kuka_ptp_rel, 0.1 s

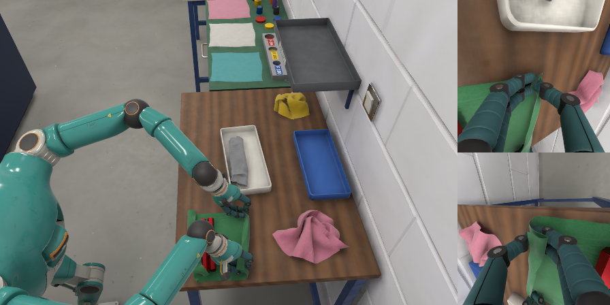R joints 111 47 -72 78 65 -75 -122, 709 -100 24, 50 0 -87, -87 -1 -50, 0, tips 0 -7 146, 12 4 147, -12 6 148. L joints 127 45 -101 73 -96 58 60, 722 95 23, 50 -1 -87, 87 -1 50, 0, tips 0 7 147, 12 -5 148, -12 -5 148. Torso joints 368. Base. Camera 641 -573 1045, 4 68 -74, 100 -6 -1

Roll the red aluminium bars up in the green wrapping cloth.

R: PTP_REL {A1 0.04, A2 -0.13, A3 0.02, A4 -0.34, A5 0.03, A6 0.06, A7 -0.21}
L: PTP_REL {A1 -0.24, A2 -0.52, A3 0.23, A4 -1.44, A5 0.41, A6 -0.02, A7 -1.05}
